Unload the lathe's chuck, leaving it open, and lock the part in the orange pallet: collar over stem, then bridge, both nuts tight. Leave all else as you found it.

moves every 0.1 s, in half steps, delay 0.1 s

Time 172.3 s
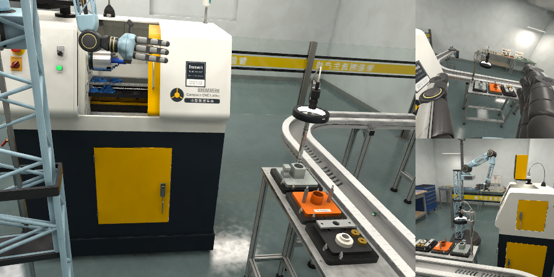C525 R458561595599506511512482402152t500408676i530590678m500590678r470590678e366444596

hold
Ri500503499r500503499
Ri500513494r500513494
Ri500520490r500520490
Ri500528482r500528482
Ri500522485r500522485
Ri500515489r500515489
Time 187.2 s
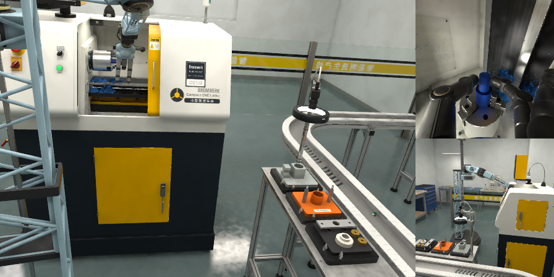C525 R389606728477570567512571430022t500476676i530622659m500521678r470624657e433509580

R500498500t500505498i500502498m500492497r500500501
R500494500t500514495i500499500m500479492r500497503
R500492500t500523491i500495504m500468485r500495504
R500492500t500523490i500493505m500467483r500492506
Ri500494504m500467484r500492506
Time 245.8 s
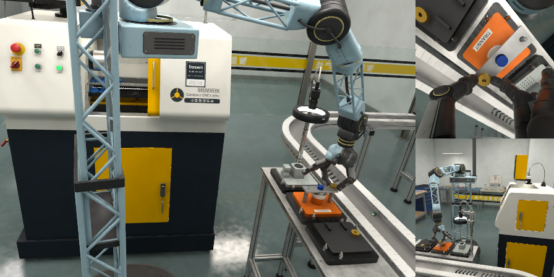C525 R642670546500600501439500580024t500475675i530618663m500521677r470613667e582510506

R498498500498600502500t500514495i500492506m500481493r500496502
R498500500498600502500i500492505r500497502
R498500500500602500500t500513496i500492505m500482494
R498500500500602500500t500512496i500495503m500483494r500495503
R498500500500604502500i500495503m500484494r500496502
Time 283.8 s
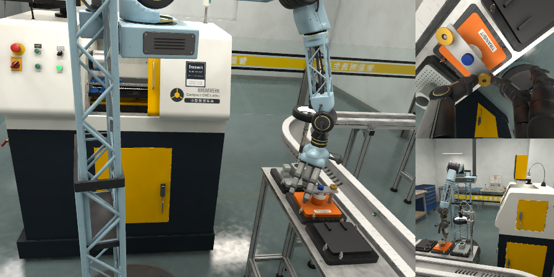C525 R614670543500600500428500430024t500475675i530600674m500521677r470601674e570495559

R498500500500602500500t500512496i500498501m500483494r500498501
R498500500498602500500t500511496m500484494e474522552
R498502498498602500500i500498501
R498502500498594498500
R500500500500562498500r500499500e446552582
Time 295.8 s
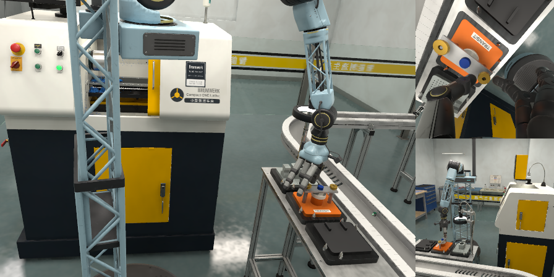C525 R614667543500600500433500426035t500469676i530613666m500528678r470616664e571491556

R502512496500382500500i500506495r500505495
R500508498500382500500i500504496r500505496
R500504502500382500500i500502498r500505496
R498500504502382500500i500505496r500505496
R500498500502382502500i500505496r500502498
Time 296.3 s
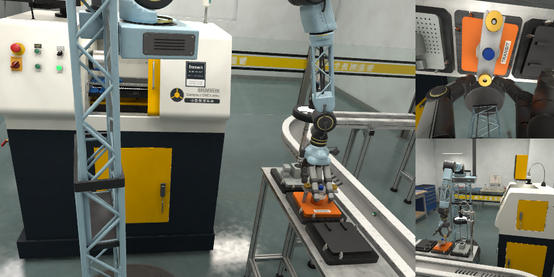C525 R614670543500600499530499405036t500469676i530620661m500528678r470623659e576491545

R502498498500390500500i500504496
R502500500500428500500i500501499
Ri500501499
Ri500503497
hold
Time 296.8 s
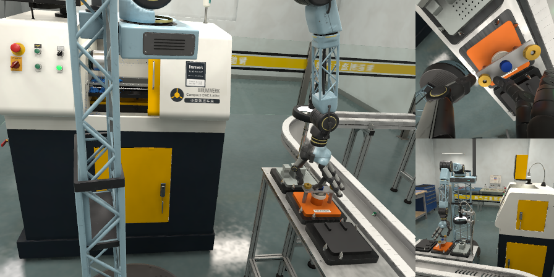C525 R614670543500600500587500450036t500469676i530622659m500528678r470624657e578491537

hold
R498500498500502500500t500503500i500502498m500497500
R498500496500504500500t500505500m500496500
R500500496500506500500
R500500498500506500500t500504500m500496500
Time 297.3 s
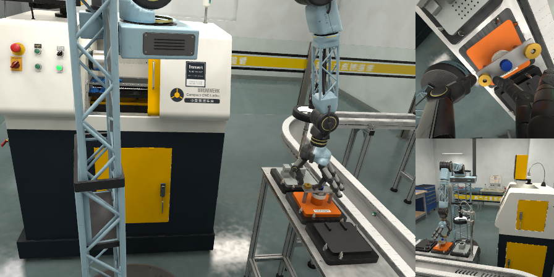C525 R614670543500600500585500448031t500472676i530622660m500526678r470625657e578491537

R500500500500506500500t500505499i500502498m500492498r500498501
R500500500500514500500t500512496i500499501m500482494r500494505
R500500500500550500500t500515494i500495504m500476490r500493506
R500500500500590500500t500514495i500492506m500479492r500492506e494500523
R498498500500612500500i500491506m500480493r500492506
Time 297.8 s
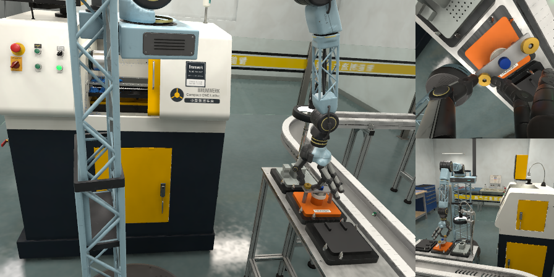C525 R614670543500600500576500435024t500475675i530619662m500522677r470620661e578491538

R498498500500616500500t500513496i500492506m500482493r500492506
R500500500500618500500t500512496i500492505r500492505
R500500500500618500500i500492505m500483494r500492505
R498500500500616500500t500511497i500496503r500492505
R498500500500616500500i500495503m500484495r500492505
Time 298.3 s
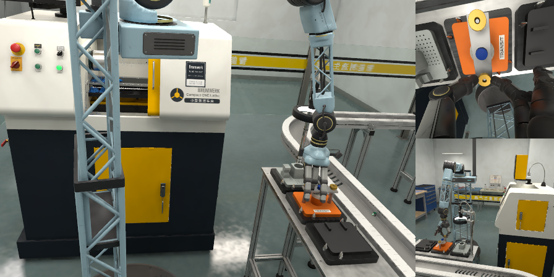C525 R614670543500600500476500403024t500475675i530605672m500522677r470607670e574492550

R498500500500614500500i500497502m500485495r500492505
R500500500500612500500t500510497i500502499r500493503
R500500500500608500500m500487496
R498500500498604500500t500509497r500497501
R498500500498602500500m500488496r500498501
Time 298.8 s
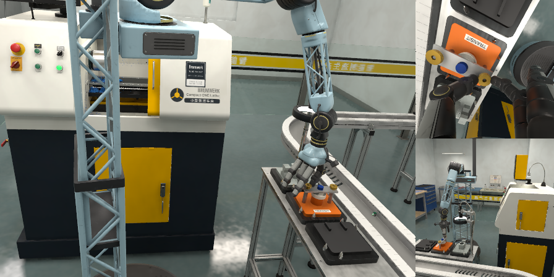C525 R614670543500600501409500458024t500474676i530603673m500522677r470597675e570495559

R498502500500602500500t500508497
R498500500500586500500t500508498m500489497
R498500500500550500500m500490497
hold
hold
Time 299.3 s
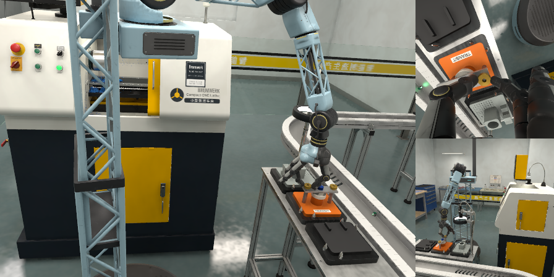C525 R614670543500600500406500533025t500474676i530606672m500522678r470595676e565499569

R500498498500496500500t500507498m500492497
R500494498500488500500t500503499i500501500m500497499
R498488498500456500500t500499500m500501500e500488500
R498482500500422500500e514468473
R500484502500400500500t500499500i500500501m500501500e524462452
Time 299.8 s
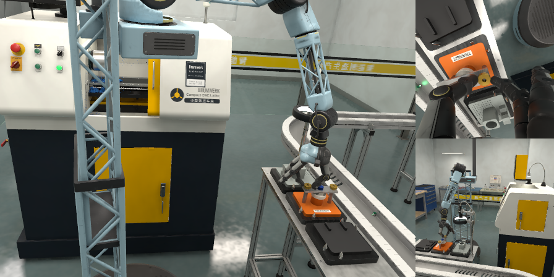C525 R614669543500600500401500513027t500473676i530606671m500523678r470595676e566496567

R504490500500396500500t500499500i500498502
R502500498500394500500t500496500i500506496m500505500r500511494
R500502502500392500500i500508494m500505500r500517491
R500504500500388500500i500515489m500505500r500520488
R500510500500384500500i500512490r500516489
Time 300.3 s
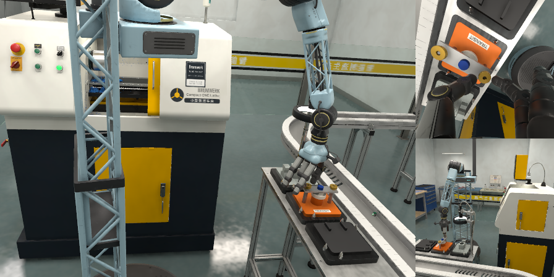C525 R614667543500600500430500429034t500470676i530612668m500527678r470607670e572491555

R500514500500382500500i500509492r500513490
R500512500500382500500i500505496r500510492
R502506500500382500500i500503497
R502502500500382500500i500506494
R500500500500382500500i500505496
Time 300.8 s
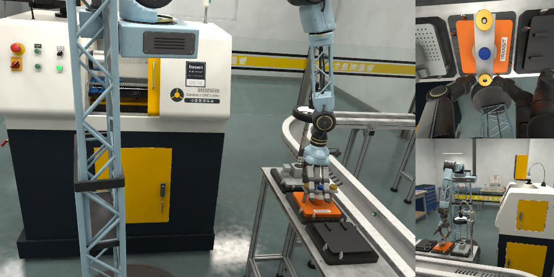C525 R614670543500600500516500401037t500469676i530619662m500529678r470623658e575491546

R500498500500384500500i500505496
R500498500500400502500i500505496
R500500498500442502500i500504496
R500500500
Ri500503497
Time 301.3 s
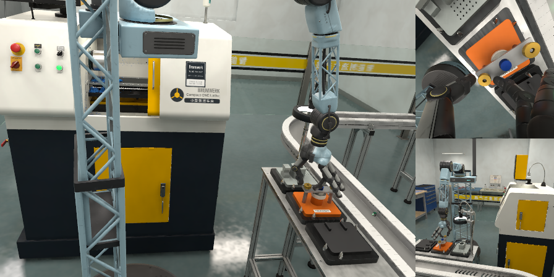C525 R614670543500600500586500449037t500469676i530623659m500529678r470624657e578491538

hold
Rt500501500i500504497
Rt500505500m500496500
R500502498500504500500
R500502498500506500500t500505500m500496500
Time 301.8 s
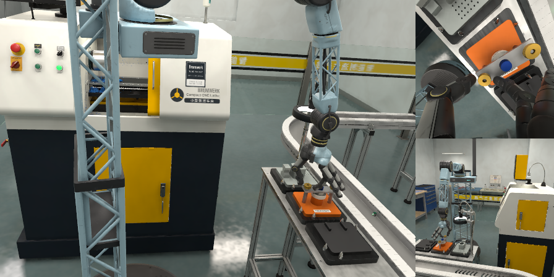C525 R614670543500600500586500449035t500470676i530624658m500528678r470624657e578491537

R500500498500506500500t500501500m500499500
R500498500500506500500t500507498i500497503m500490497r500497502
R500500500500508500500t500514495i500493506m500480493r500493506
R500500500500542500500t500517494m500477491r500492506
R500500500500582500500t500514495i500492506m500481493r500492506
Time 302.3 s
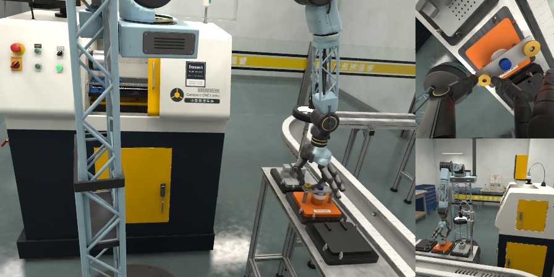C525 R614670543500600500582500443024t500475675i530621661m500522677r470620661e578491538

R500500500500610500500i500492506r500492506
R498500500500616500500t500513496i500492506m500483494r500492505
R498500500500618500500t500512496i500492505m500484494r500492505
R498500502500618500500i500492505m500484495r500492505e487504539
R498500502500618500500t500511496i500492505m500485495r500492505
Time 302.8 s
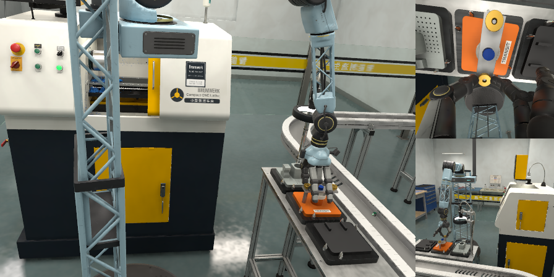C525 R614670543500600500510501401024t500475675i530610668m500522677r470609668e575492546

R498500502500616500500t500511497i500492505r500492505
R498500502498614500500t500510497i500493504m500486495r500491504
R500500500498612500500i500496502r500493503
R498500502500608500500t500509497i500498501m500487496r500495502
R498502502500604498500i500498501
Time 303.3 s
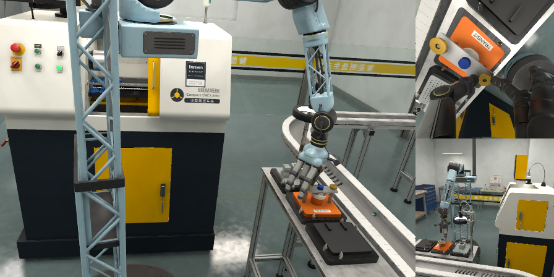C525 R614670543500600500421500439024t500475675i530600675m500522677r470597675e571494558

R498502502500602498500m500488496
R498502502500602500500
R498502500500592500500t500508497
R500500500500558500500e457536569
hold
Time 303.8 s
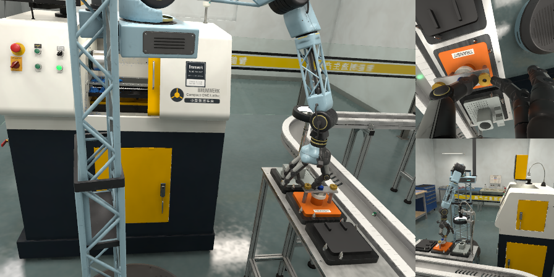C525 R614670543500600500403500523024t500475676i530598675m500522677r470595676e566498568

hold
R500500502t500511497i500499500m500487496
Rm500486495
R500498500t500505499m500493498
R500496500500496500500t500499500i500501500m500499500
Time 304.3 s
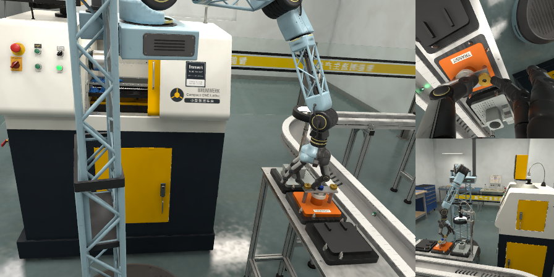C525 R614670543500600500405500533024t500475675i530597676m500522677r470595676e561502575

R500490500500472500500m500501500e516472475
R500486500500436500500t500499500e540448439
R500482500500408500500t500499499m500501499e541446429
R500490498500398500500m500501500e532464439
R500496500500396500500t500497500i500509495m500504500r500510495e523480454
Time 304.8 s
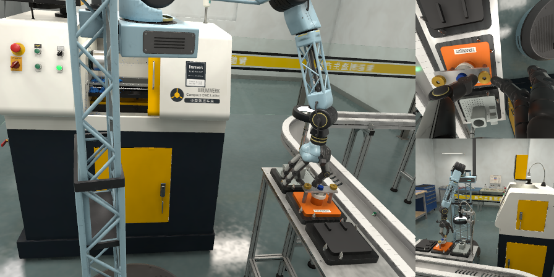C525 R614667543500600500401500487027t500473676i530598675m500523677r470595676e568494563

R500500502500394500500t500497500i500515491m500505501r500516491e522484452
R502502500500390502500i500515490r500517491
R502508498500386502500i500513491m500503501r500516490
R500512500500382500500t500499500i500513490r500513491
R500512502500382500500i500511492r500511491
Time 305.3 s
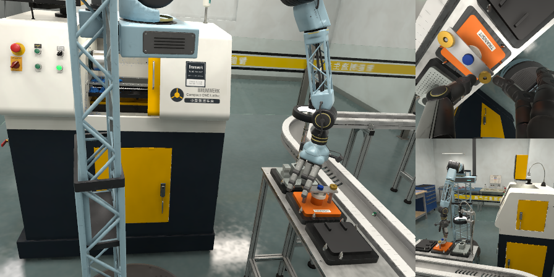C525 R614668543500600500445500416035t500470675i530613666m500528678r470613666e572492555

R500508500500382500500i500507494
R500504500500382500500
R500500500502382500500
R500500500502382500500i500503497r500501499
R500500498500386500500
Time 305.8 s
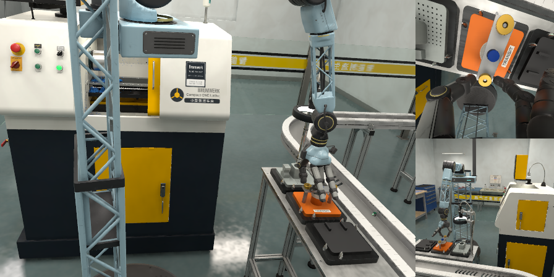C525 R614670543500600500545500411036t500469676i530622659m500529678r470624657e576491544

R500500500500420500500
R500498500500464500500
hold
R500500500
hold
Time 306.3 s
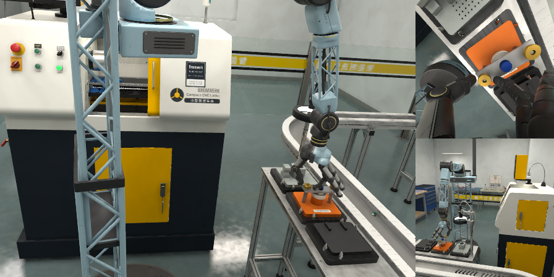C525 R614670543500600500586500450036t500469676i530622659m500529678r470625657e578491538

Rt500502500i500502498m500497500
R500500498500504500500t500504500m500495500
R500500496500506500500m500495500
R498500498500506500500t500504500i500503497m500496500
R498500498500506500500t500503499i500503497m500494498r500499501
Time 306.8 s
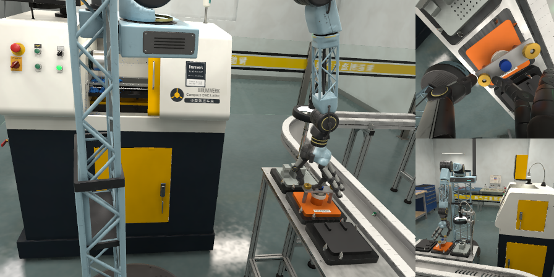C525 R614670543500600500585500447029t500472676i530621660m500524678r470625657e578491538

R500500500500506500500t500509497i500499500m500485495r500495505
R500500500500522500500t500513495i500496504m500478491r500493506
R500500500500562500500t500512496i500493505m500480492r500493506
R498500500500598500500t500513496i500494505m500481493r500492506e494502523
R498500502500614500500i500492505r500492506
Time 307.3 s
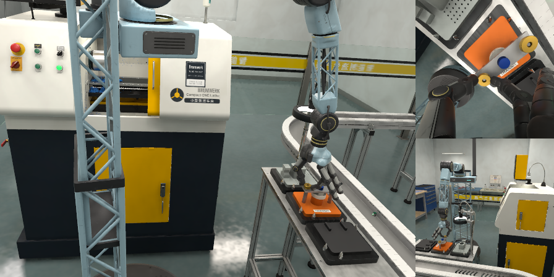C525 R614670543500600500566500425024t500474675i530614665m500521677r470618663e577491541

R498498500500618500500t500512497i500492505r500492506
R500500502500618500500t500511497i500493505m500482494r500492505
R498500502500618500500t500510497i500492504m500483494r500492505
R498500502500616500500t500509497i500494503m500484495r500493504
R498500500500616500500t500508497i500499500m500486495r500492504
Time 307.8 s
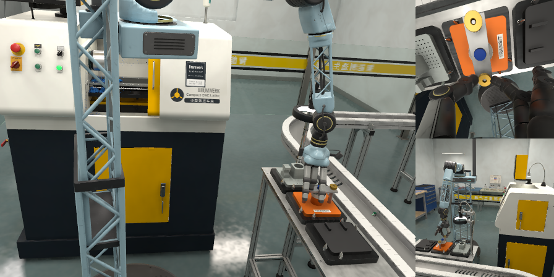C525 R614670543500600500469500405024t500475675i530603673m500522678r470606671e574493551

R500500500500614500500t500507498i500496502m500487496
R500500502500610500500t500507498i500495502m500488496r500494503
R500500502500606500500i500495502r500494502
R498500502500604500500i500496501r500495502
R498502500498602500500t500506498i500497501m500489496e469526563
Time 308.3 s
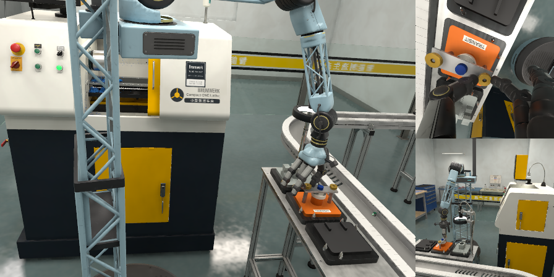C525 R614670543500600501407500463025t500474675i530597675m500522678r470597675e569496561

R498502500498600500500
R500500502500576498500e450544580
R500500502500538498500t500508498m500489497
Rt500509497m500487496
R500502500500500500500
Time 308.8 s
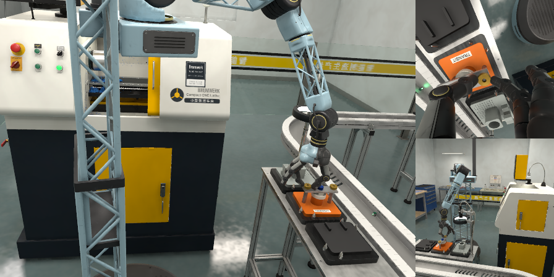C525 R614670544500600500405500532025t500474675i530595676m500522677r470594676e560503576

hold
R500500500
Rt500506498m500491497
R500496500500496500500t500502499m500497499
R500492500500486500500t500499500m500501500e506488494
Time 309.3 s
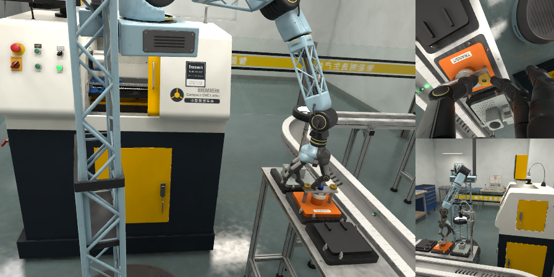C525 R614670544500600500405500533025t500474675i530594676m500522678r470594676e560503576

R500488500500454500500
R500484500500422500500t500499500m500501500e545444432
R500486498500404500500t500499500m500501500e546444422
R504490498500400500500t500496500m500503500e537460433
R498502500498398502500t500497500i500513494m500505500r500513494
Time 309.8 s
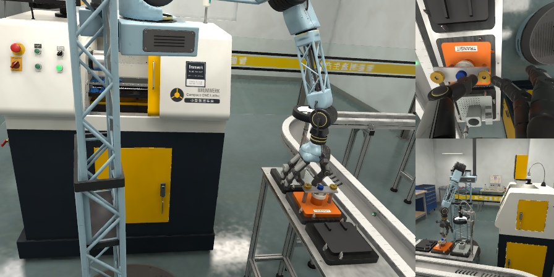C525 R614667543500600500402500479028t500472675i530594676m500524678r470594676e568494564

R500498506500396500500i500517491r500517491
R498504500500394502500i500517490r500520488
R502508494500388500500i500516489m500502500r500516489
R502514498500384500500t500499500i500514490r500514490
R502512502500382500500i500511492r500509493
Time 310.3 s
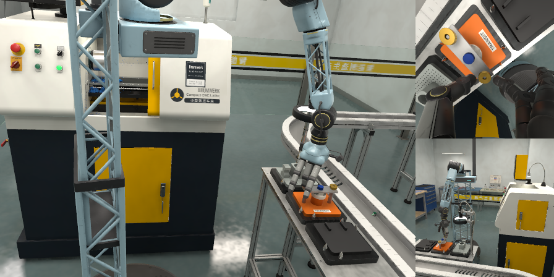C525 R614668543500600500451500413035t500470675i530613666m500528678r470615665e572492556

R500508502500382500500i500506495r500505495
R500502500502382500500
R500500498502382502500r500502498
R500498498500382502500
R500500500500394500500i500502498
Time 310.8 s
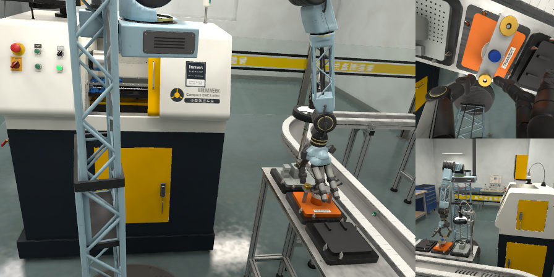C525 R614670543500600500559500420037t500469675i530623658m500529678r470624657e577491542

R500500502500434500500
R500500498500474500500
hold
hold
Ri500502498
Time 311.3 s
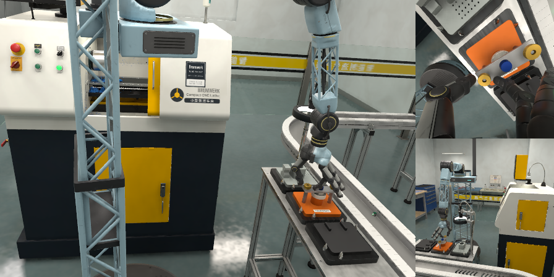C525 R614670543500600500587500450037t500469675i530623659m500529678r470625656e578491539

R500500498500504500500t500503500m500497500
R500498498500506500500t500504500m500496500
R500498500500506500500m500496500
R500498500500506500500t500504500m500496500
R498500500500506500500t500501500
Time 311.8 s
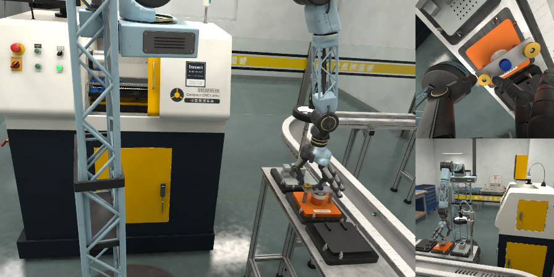C525 R614670543500600500585500447031t500472675i530622659m500526678r470625656e577491539

R498500500500514500500t500508498i500500499m500487496r500495504
R500500500500550500500t500515495i500496503m500477491r500493506
R500500500500590500500t500516494i500493506m500476490r500493506
R498500500500612500500t500515495i500493505m500477491r500492506
R498500500500616500500t500513496i500495504m500480493r500492506
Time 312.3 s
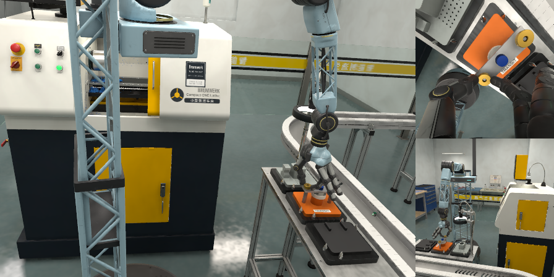C525 R614670543500600500554500416023t500475675i530614666m500522677r470618662e576491544

R498500500500618500500t500512496i500496503m500481493r500492506
R500500500500618500500t500511497i500494504m500482494r500492505
R498500502500616500500t500510497i500497502m500483494r500492505
R498500502500616500500m500484494r500492505
R498502502500612500500t500509497i500499501m500485495r500492505
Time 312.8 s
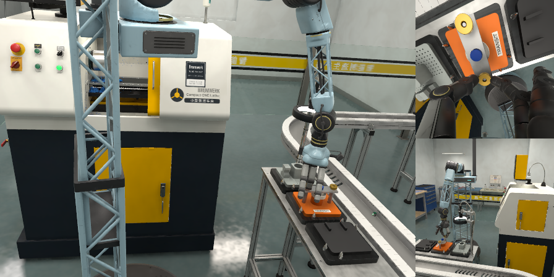C525 R614670543500600501465500406024t500475675i530607671m500522677r470607670e573493553

R500502502498608500500t500508498i500498501m500486496r500492504
R498502502498604500500i500498501m500487496r500494503
R498502502500602500500r500495502
R498502500500602500500t500507498i500498501m500488496r500496502
R498502500500600500500i500497502m500489496
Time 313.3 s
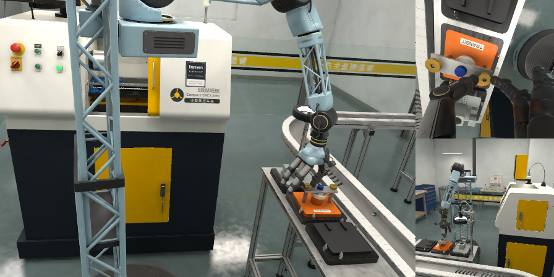C525 R614670543500600501402500482024t500475675i530606672m500522678r470597675e566498567

R498502502500588500500t500506498e432568603
R500502502500554500500m500490497
R500500504498524498500
Rt500509498i500501499m500489497
R500502498500498500500t500509497
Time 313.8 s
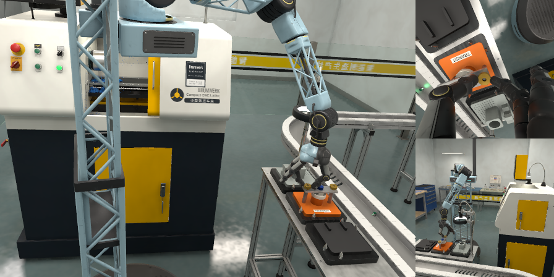C525 R614670544500600500406500534024t500474675i530603673m500521677r470594677e557506580

R500502500
R500500500500496500500t500504499i500501500m500494498
R500496500500494500500t500499500i500499501m500499500
R500492500500472500500t500499500m500501500e513474483
R498488500500440500500t500499500e540446445
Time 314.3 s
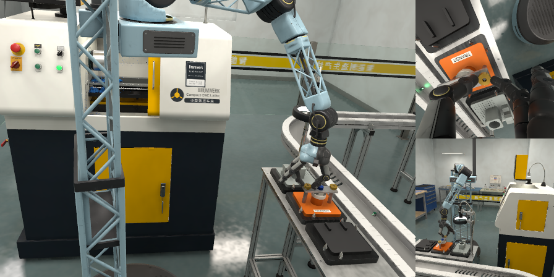C525 R614670544500600500405500530026t500474676i530604673m500523678r470594677e558505579

R500484498500414500500t500499500m500501500
R502490498500404502500t500498500m500502500
R500494500500400502500t500496500i500507495m500505500r500510495
R498500504500398500500i500514490m500505500r500517491
R502502498500394500500i500515489m500504500r500517490e552462396
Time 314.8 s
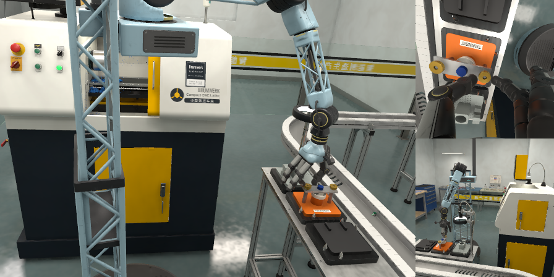C525 R614667544500600500411500455032t500471676i530605672m500526678r470599675e566495567

R502506498500390500500i500513490r500516489
R506508498500378500500i500510492r500514490
R504512502502376500500i500507494r500512491
R498510502500382500500
R500506500500382500500r500503497
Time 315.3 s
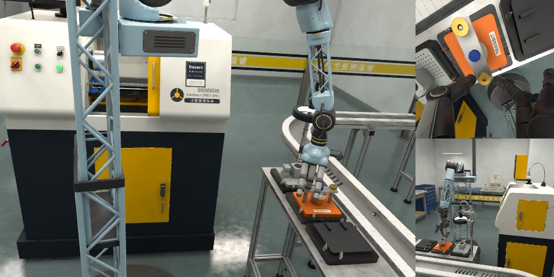C525 R614669543500600500478500402036t500469676i530622659m500529678r470621660e574492551

R500502498500382500500i500501499
R500500498500382502500r500501499
R498498502500382502500r500504496
R500498500500408500500
R500500498502452500500r500504497
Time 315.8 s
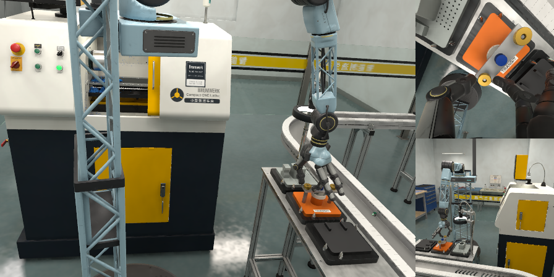C525 R614670543500600500573500432036t500469676i530624657m500529678r470622659e577491541

hold
Rr500502498
hold
R500500500t500501500m500499500
R500500498500502500500t500505500m500495500
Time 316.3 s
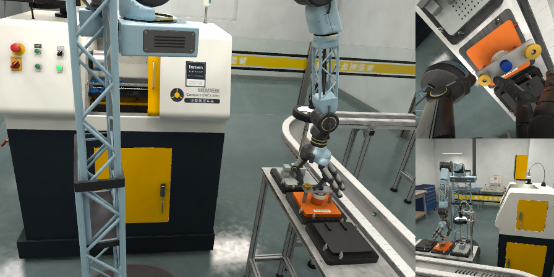C525 R614670543500600500586500449036t500469676i530624657m500529678r470625656e578491538

R500498498500504500500
R500498498500506500500
R500498500500506500500m500496499r500499501
R500500500500506500500t500508498i500496504m500488496r500494505
R500500500500514500500t500514495i500493506m500479492r500493506
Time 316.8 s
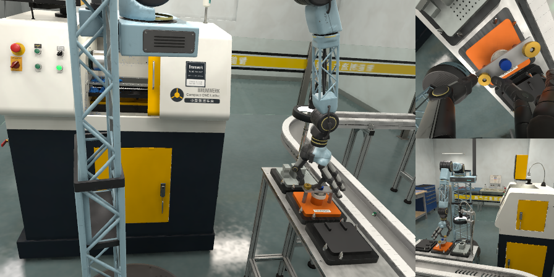C525 R614670543500600500584500445027t500473676i530624657m500523677r470624658e578491538

R500500500500550500500t500515495i500493506m500479492r500493506
R498500500500590500500i500492506m500480493r500492506
R498500500500612500500t500512496i500492506m500482494r500492506
R498500500500618500500i500492506m500483494r500492506
R498500500500618500500t500510497i500492505m500485495r500492505
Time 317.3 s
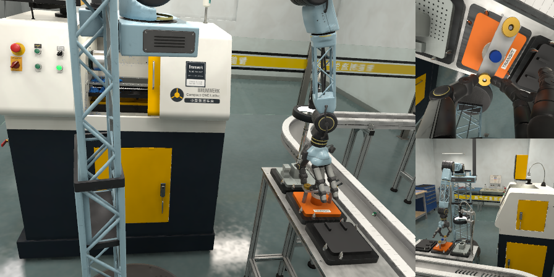C525 R614670543500600501536501407024t500475675i530613666m500522677r470613666e577491543

R498500500498616500500t500509497i500492505m500486495r500492505
R498500500498616500500i500492505m500487496r500492505e482508550
R498500502500616500500t500508497i500492505r500492504
R498502502500614500500i500493504m500488496r500494503
R498502500500612500500i500496502
